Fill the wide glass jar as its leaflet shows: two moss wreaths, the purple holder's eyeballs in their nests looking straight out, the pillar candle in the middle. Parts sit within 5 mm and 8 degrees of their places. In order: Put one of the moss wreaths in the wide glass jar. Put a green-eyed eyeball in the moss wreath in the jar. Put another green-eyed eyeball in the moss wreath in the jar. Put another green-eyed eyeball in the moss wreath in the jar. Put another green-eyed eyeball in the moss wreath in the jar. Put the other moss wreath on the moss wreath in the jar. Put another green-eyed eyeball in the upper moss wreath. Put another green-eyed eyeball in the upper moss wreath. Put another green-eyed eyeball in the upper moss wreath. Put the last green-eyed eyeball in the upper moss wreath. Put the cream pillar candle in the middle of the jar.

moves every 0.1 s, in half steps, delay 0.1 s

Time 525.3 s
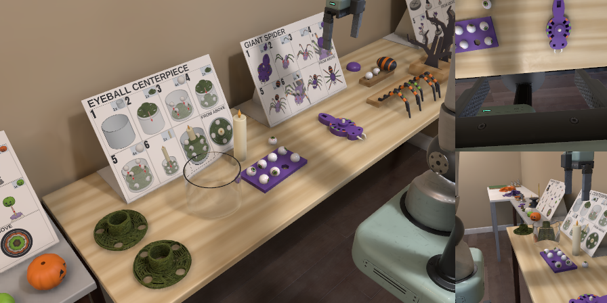C536 R572611522500600500577500564110e608542440

hold
B500504500
B500515500
B500529500
B500542500
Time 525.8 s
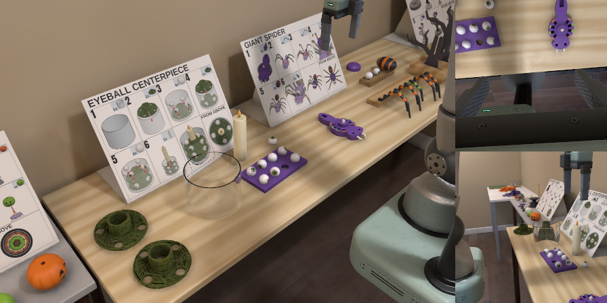C536 R569611520500600500577500564110e606542438

B500551500
B500557500
B500559500
B500557500
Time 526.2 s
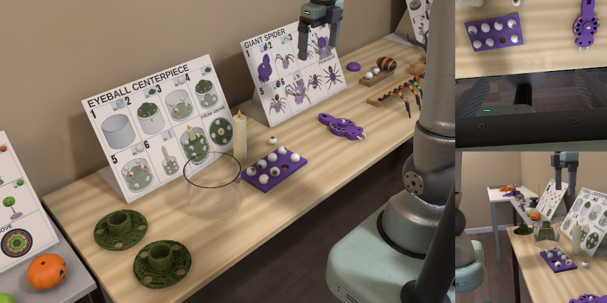C536 R551611505500600500577500564110e590542425

B499551500
B499542500
B500530500
B501515500
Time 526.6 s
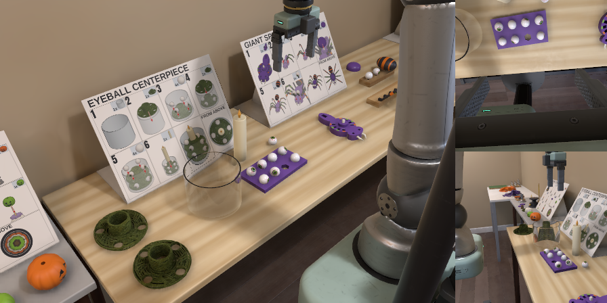C536 R535611491500600500577500564110e573542410

hold
hold
hold
hold
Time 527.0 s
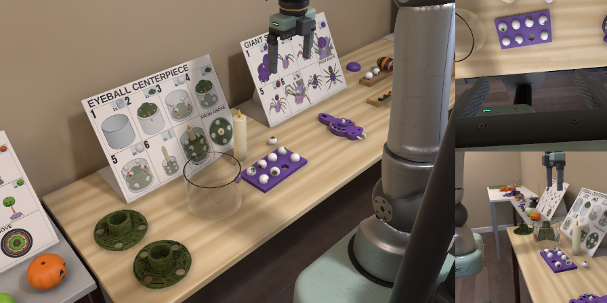C536 R534611490500600500577500564110e570542408

hold
hold
R487498486500496500500
R470496470500490500500
R447492446500484500500
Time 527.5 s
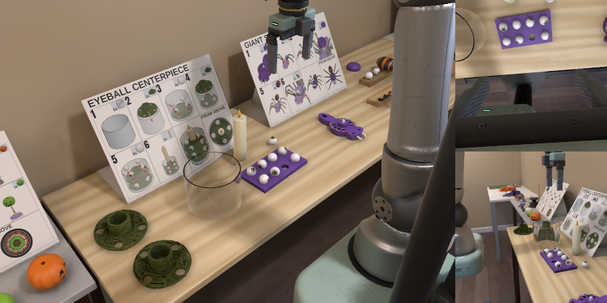C536 R533611489500600500576500565110e570542407

R428494426500478500500
R418500413500474500500
R414506411500472500464
R411514410500472500500
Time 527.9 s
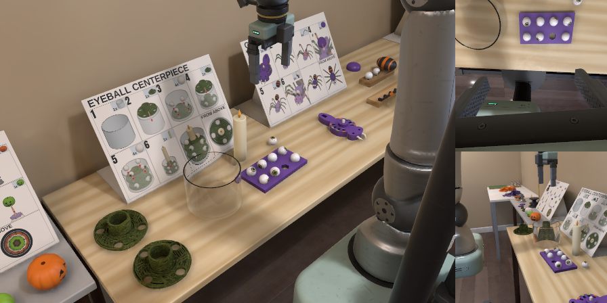C536 R518610474500600500565500576110e571541401

R411522410498472501500
R414530411498472501500
R415536413500472500500
R416542414500472500500
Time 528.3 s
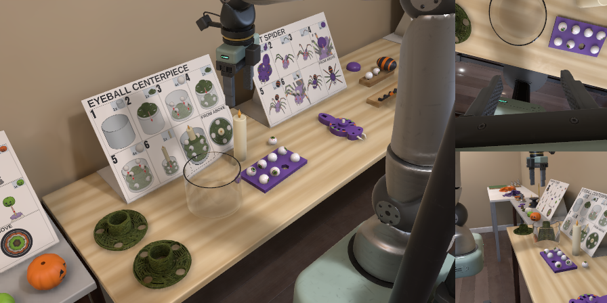C536 R499615454500600500547500588074e569541399

R418550415498472501500
R421560421498472501500
R424566422501472502500
R428574426501472502500
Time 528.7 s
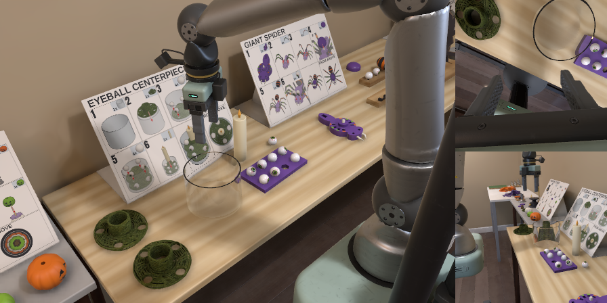C536 R481626436501600500527500596074e561542403

R433580431498472501500
R438590437498472501500
R443596443501472502500
R448602448501472502500
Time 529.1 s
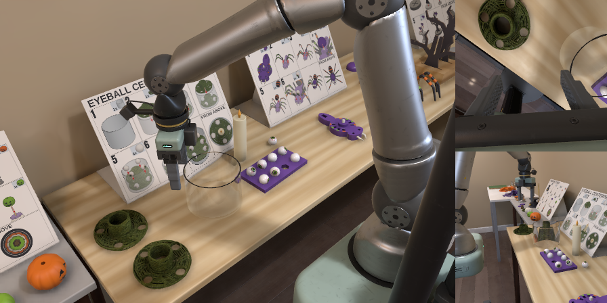C536 R466644420501600500506500600074e547547409

R454608456498472501500
R462610463498474501500
R470604470501476502500
R479578479501482502500
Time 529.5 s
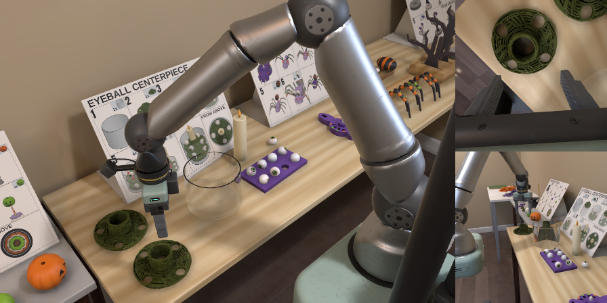C536 R456667410501600500485500599074e529556413

R488550488500488500500
R496524497
R500508500
hold
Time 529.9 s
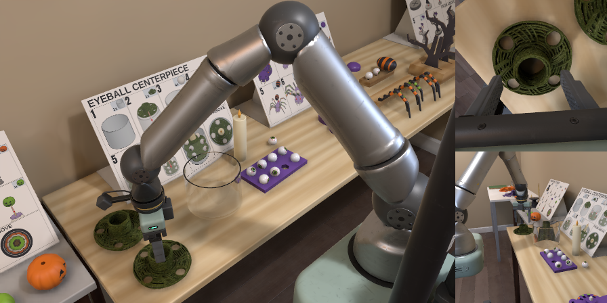C536 R453680406501600500475500597074e521562415

hold
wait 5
R501506502
R501512502
R500522500
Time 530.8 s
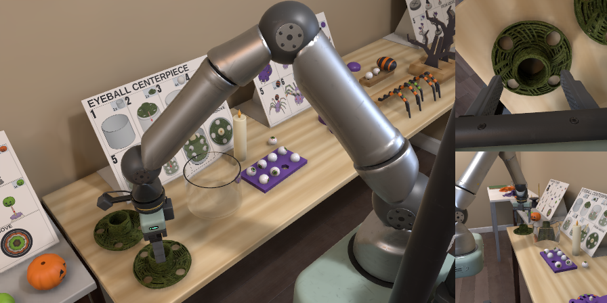C536 R453680407500600500475500597074e521562415

R500528500499498503500
R500532500
R501532502500500500500
R500526500
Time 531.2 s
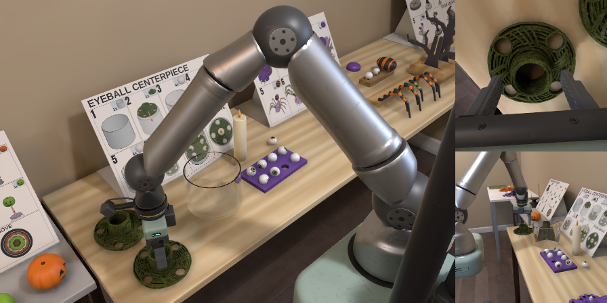C536 R453686407499600500475500597074e518564416

R501516502
hold
hold
R499500498500500500460
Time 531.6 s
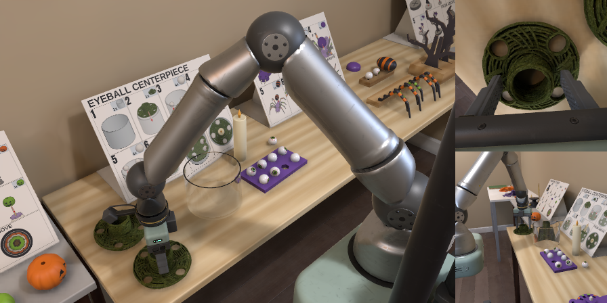C536 R453690407500600500475500597074e516566416

R499500498500500500460
R500500500500500500460
R500500500500500500490
R500500500500500500490
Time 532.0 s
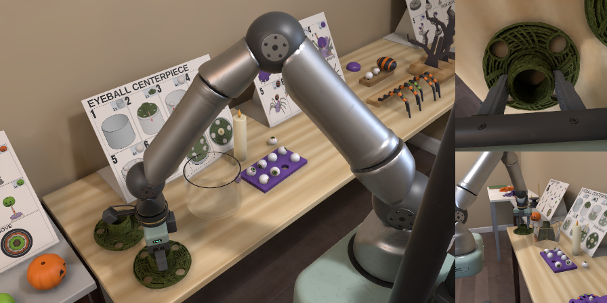C536 R453690407500600500475500597054e516566416

R500500500500500500490
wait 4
R500490500500502500500
R501476502500504500500
R504450507500512500500
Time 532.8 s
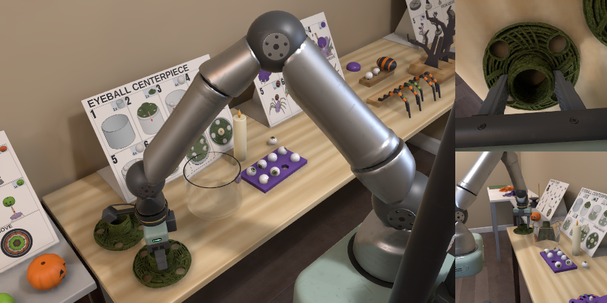C536 R453688407500600500476500597054e516566416

R508428516500520500500
R516410528500528500500
R522404540500536500500
R531410554500540500500
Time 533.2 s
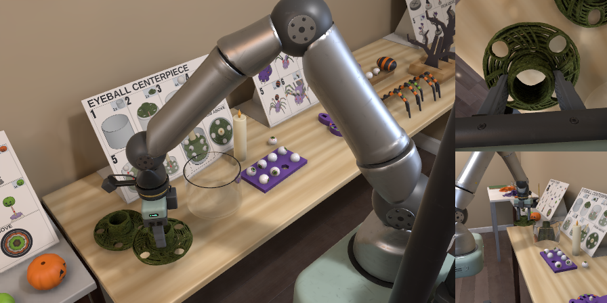C536 R456671411499600500493500600054e525558414

R536420565499538498500
R542436577499538498500
R547450586500540500500
R552468593500540500500
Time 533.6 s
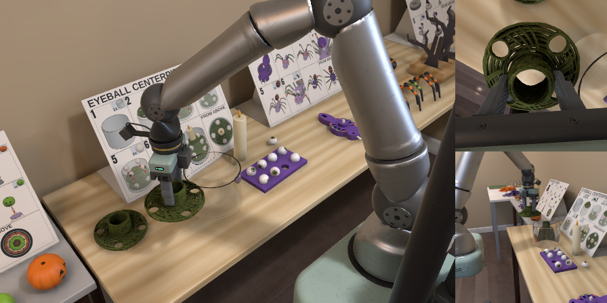C536 R464655427499600500523500597054e539550413

R553486594500538500500
R549506592499536498500
R545518583502534499500
R533522562502526499500
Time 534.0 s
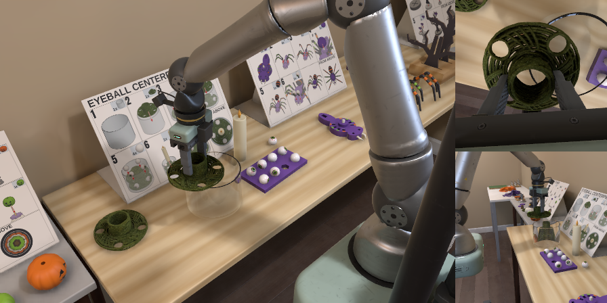C536 R475653447499600499550501587054e546548415

R521518539500518500500
R511510517
R504504505
R500500500502500499500
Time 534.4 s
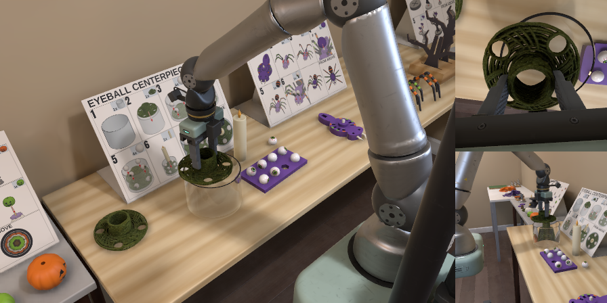C536 R479657454499600500559501581054e546549418

hold
hold
R503502505
R507502510
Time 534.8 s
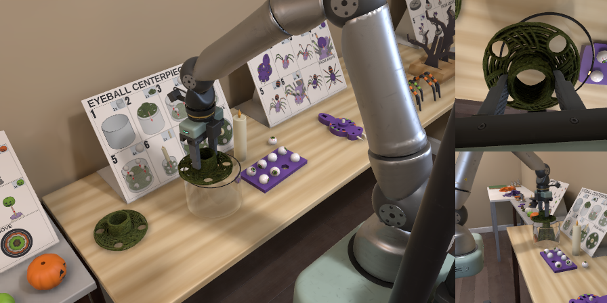C536 R479657454500600500559500581054e546549418

R513504518
R515508522
R511512519
R509516513
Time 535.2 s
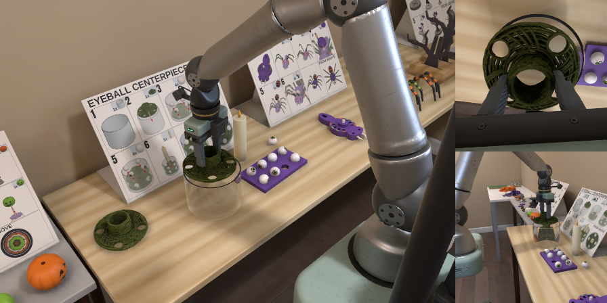C536 R482658458500600500559500581054e547549419

R505520506
R501524502
R500536500
R500548500
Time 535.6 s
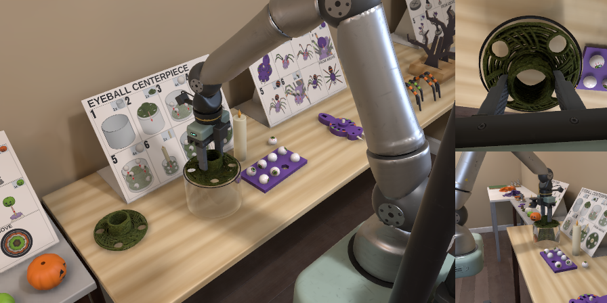C536 R483663460500600500559500581054e545550421

R500560500
R500566500
R500566500
R500562500
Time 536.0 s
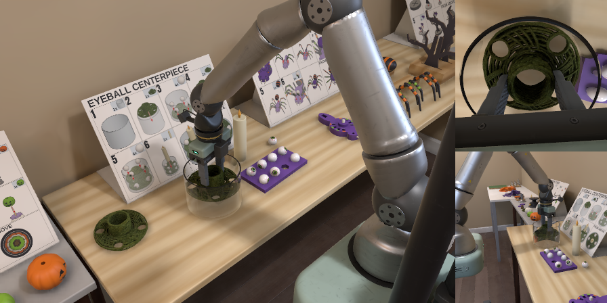C536 R483677460500600500559500581054e540554426

R500550500
R500534500
R502520499
R500510500500500500511
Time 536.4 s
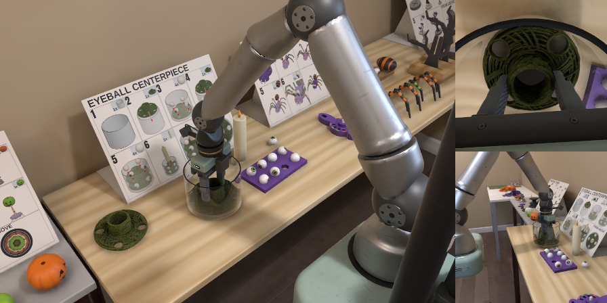C536 R483686460500600500559500581054e534559430

R500504500
hold
hold
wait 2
R500490500
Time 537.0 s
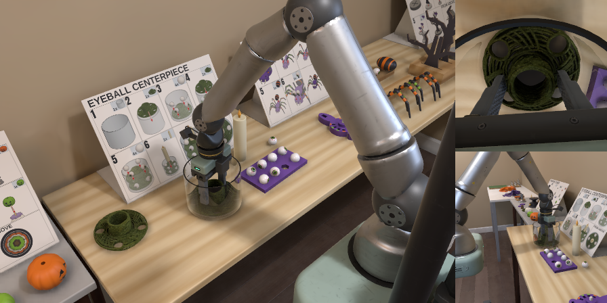C536 R483687460500600500559500581065e533560431

R500474500
R500448500
R504426498
R522414494500498500500
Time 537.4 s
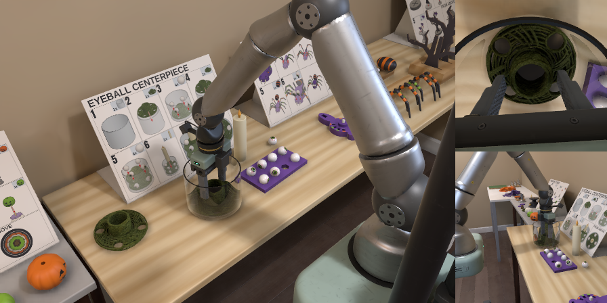C536 R483681460500600500559500581065e537557428

R541414489501492497500
R569428491504480489500
R592444497506468481470
R606462512507456474500
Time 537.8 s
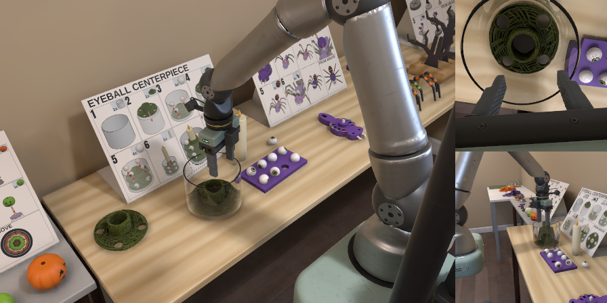C536 R492663458503600502553497585065e549548418

R611476530506448471500
R610494547504446467500
R604508558503446465500
R593524568500448464500
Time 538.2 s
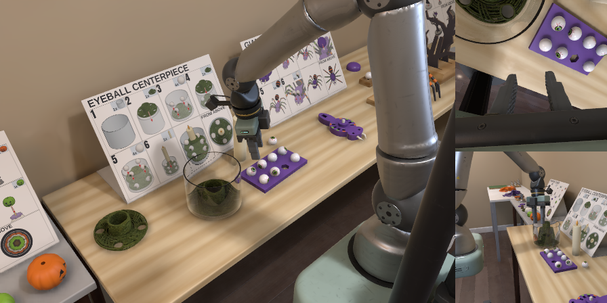C536 R515658464521597511517485597035e558544412

R585540574497448462500
R570556579494450461500
R555566580492454461500
R536576578493460468500e450552589
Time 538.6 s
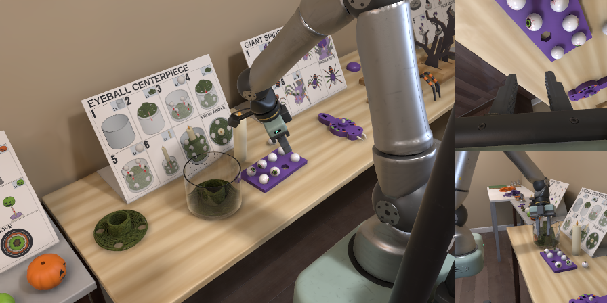C536 R533665479540589521475489596035e553548422

R524578571494470474500
R510564553497484486500
R502544532499494494500
R501522515
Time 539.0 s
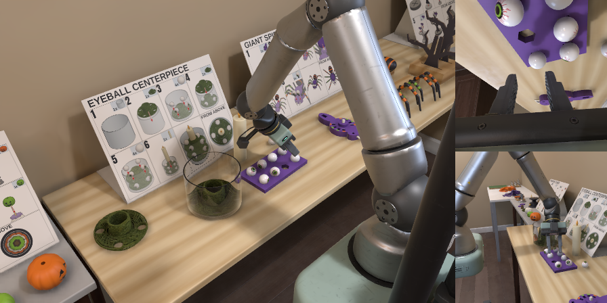C536 R539680494551582527454500589035e544559439

hold
hold
hold
R503506501
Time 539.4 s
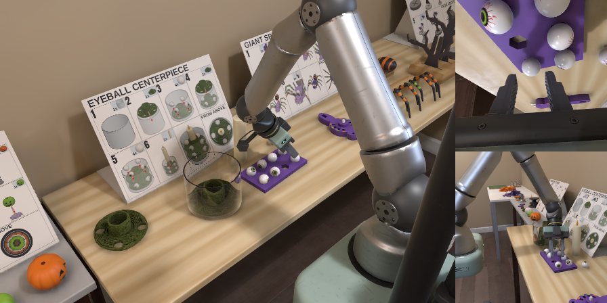C536 R539683496552581527453501588035e542561441

R506512504
R512520505
R514526506
R514526506
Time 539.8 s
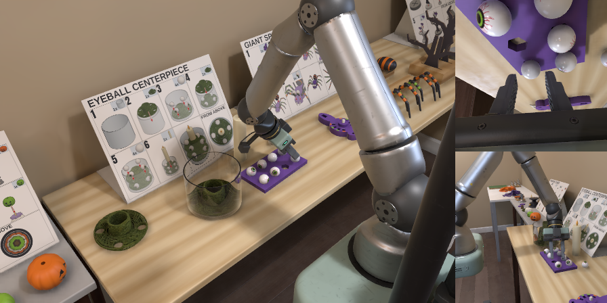C536 R541686497552581527453500588035e541562442

R510522506
R509514505
R506508504
R503504501
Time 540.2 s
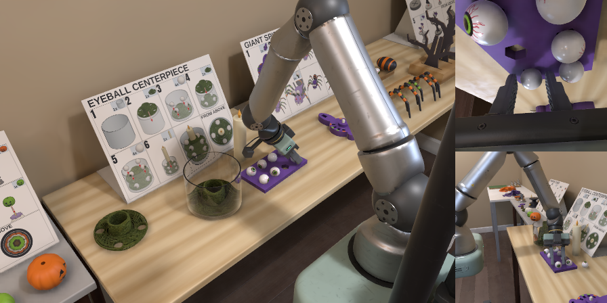C536 R543690498552581527453501588035e540565445

hold
hold
R500500500500500500465
hold
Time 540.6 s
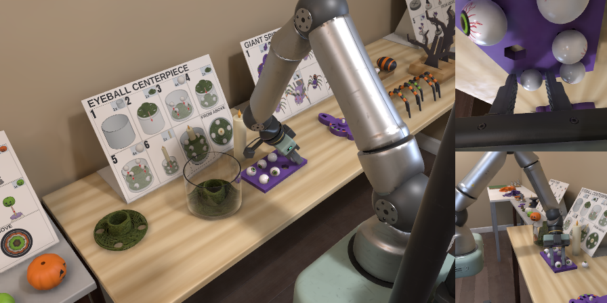C536 R544691498552581527453500588035e540565445

hold
hold
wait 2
R497490499
R496478497
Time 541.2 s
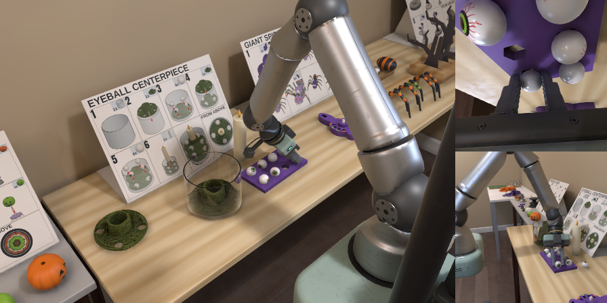C536 R544691498552581527453501588027e540565445

R493454495501504502500
R487430491501506502500
R472412483500508504500
R457408472498512505500
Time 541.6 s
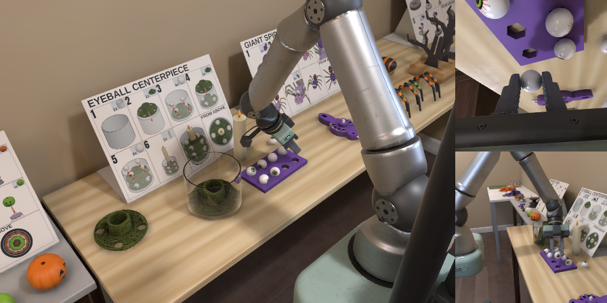C536 R541678497551582526456499590027e544560440

R443414461497514508500
R429424455497514508500
R419442448496514506500
R412458443496516506500
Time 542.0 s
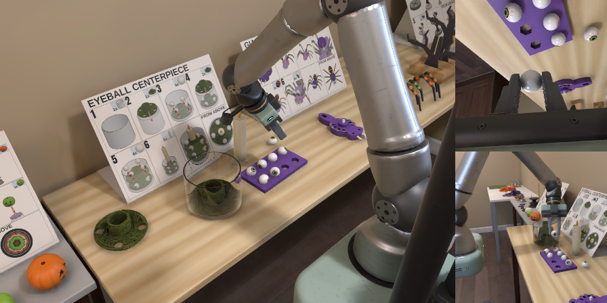C536 R527660488549585520465498594027e549552429

R406474439496516506500
R405488438496514506500
R405506438498514505500
R407520438499516507500
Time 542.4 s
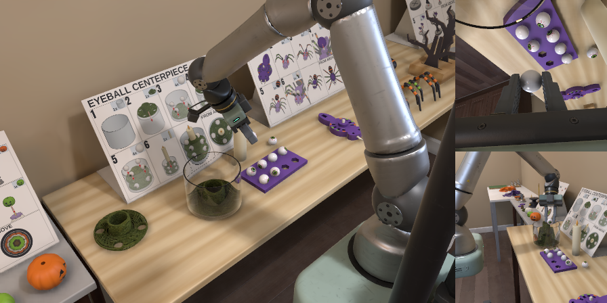C536 R507656474546588513476499597027e544553426

R415536444496516506500
R425544452496514506500
R445542465498510505500
R469530477499506503500
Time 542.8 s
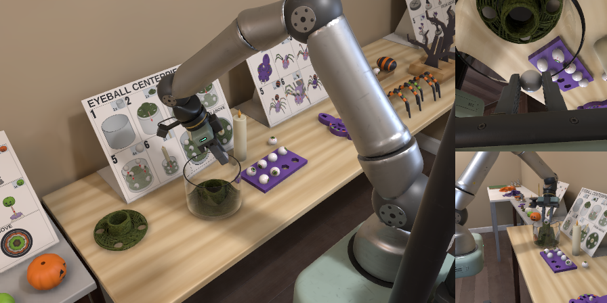C536 R489663462544590506487500599027e533559428

R487516491
hold
hold
hold
R505510502
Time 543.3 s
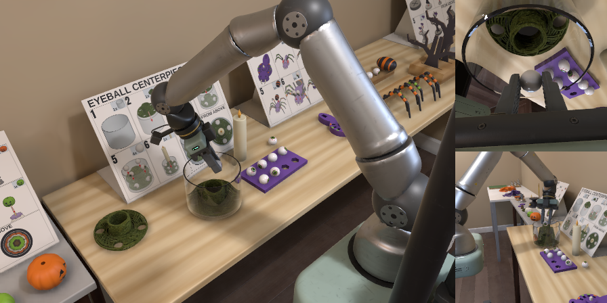C536 R486666460543590505489500599027e529561429

R514522502
R526540503499500503500
R531554505
R534560506
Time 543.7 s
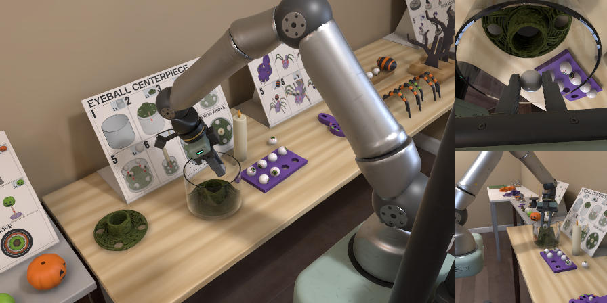C536 R489671461543590505489500599027e529562430

R529558504500502500500
R521550503
R512544501
R504532500
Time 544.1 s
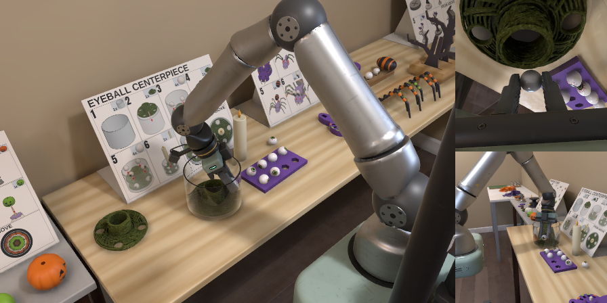C536 R496684462543590504490500599027e527565434

R500524500
R500514500
R500508500500500500510
R500504500500500500508
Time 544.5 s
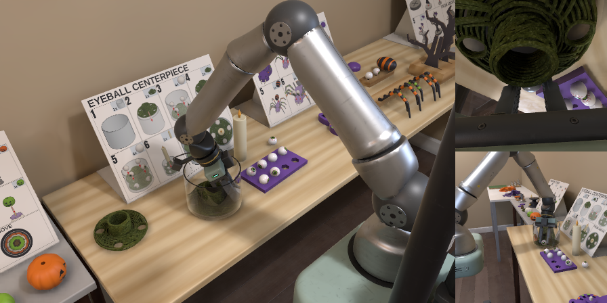C536 R496689462543590504489500599027e525568435

hold
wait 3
R500498500
R498490501
R491468500
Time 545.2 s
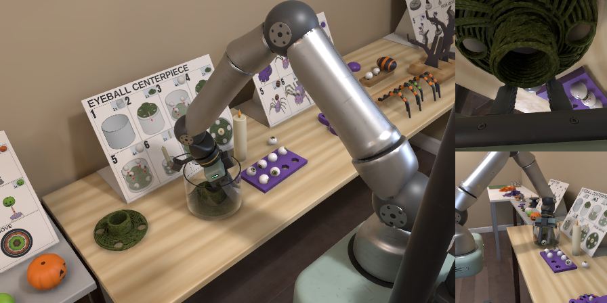C536 R496689462543590504489500599035e525568435

R485448496
R480426492
R482414491501502502500
R503422488504512505500
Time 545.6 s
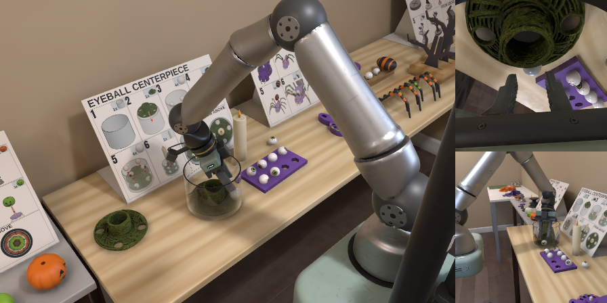C536 R493679461542590504489500599035e528563432

R529440486507528510500
R548460490512548514500
R555474500514564520500
R556486510513576522500
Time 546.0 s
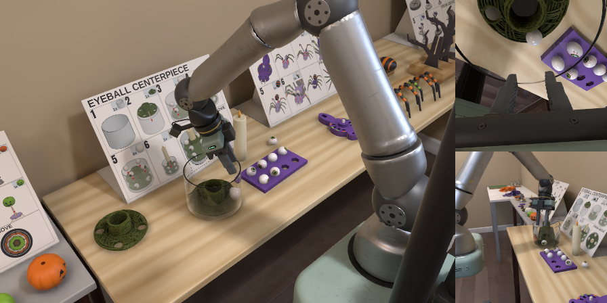C536 R498665458536593502511494599035e539554424

R554492520511580522500
R550500529508580521500
R545504533505582520500
R542510540499582516500
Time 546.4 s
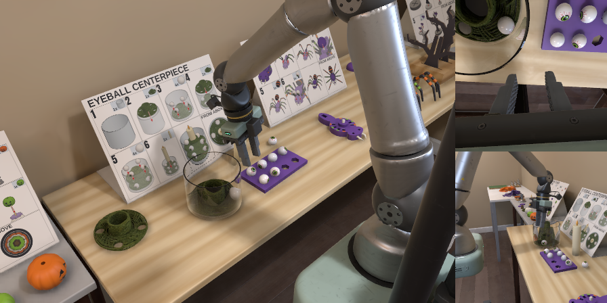C536 R510663462518598494566493575035e551548420

R535514545496582515500
R530520548493582512500
R525522546488582512500
R519528548486582512500
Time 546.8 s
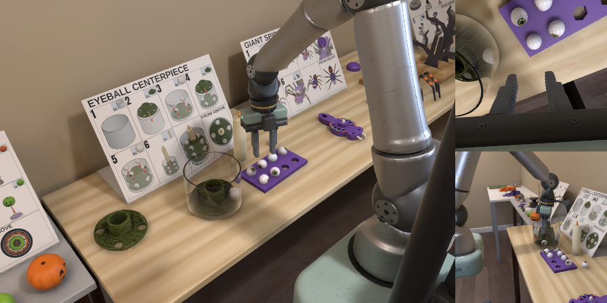C536 R518666472500599485598503521035e555548424

R517530548482580509500
R509534547477578507500
R503538547474576506500
R498544546476568505500e499540567
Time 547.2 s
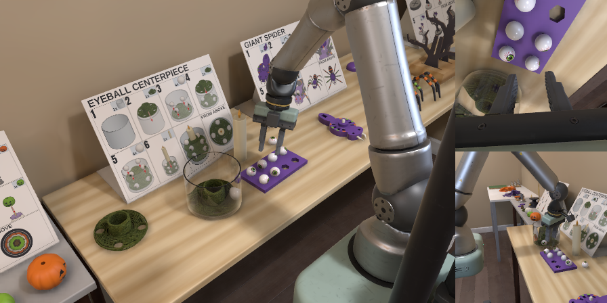C536 R521673482481596477591508460035e555553435

R495546545479554503500e500542564
R493538537487532502500
R493528526494514501500
R495514513
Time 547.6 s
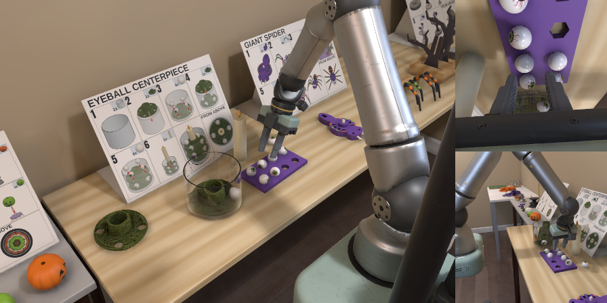C536 R520682492469591472567501426035e554562449

hold
hold
hold
R499506498
